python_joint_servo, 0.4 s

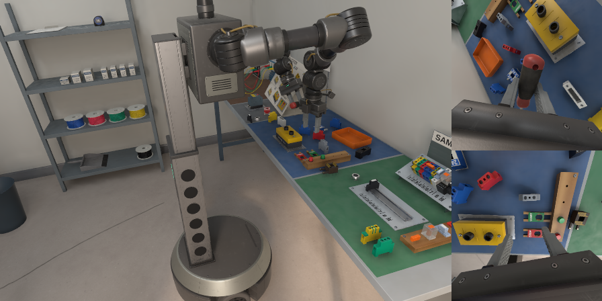R joints 99 14 -125 114 -56 -4 -9, 436 -135 129, -1 0 -100, 25 -97 0, 59. L joints 79 38 -101 111 -43 -13 12, 499 116 136, 17 -50 -85, -58 65 -49, 32. Torso joints 823. Base. Camera -192 -1201 698, 19 86 -48, 96 -26 -8
right.servo_j([1.720, 0.246, -2.190, 1.982, -0.977, -0.078, -0.157])
right.gripper.move(0.059)
left.servo_j([1.372, 0.672, -1.769, 1.929, -0.754, -0.221, 0.209])
left.gripper.move(0.032)
torso.move(0.823)
base.move(0.000, 0.000, 0.000)

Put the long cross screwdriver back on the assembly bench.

right.servo_j([1.584, 0.324, -2.198, 1.897, -0.968, -0.169, -0.059])
left.servo_j([1.517, 0.363, -1.970, 1.567, -1.030, -0.037, -0.237])
left.gripper.move(0.000)
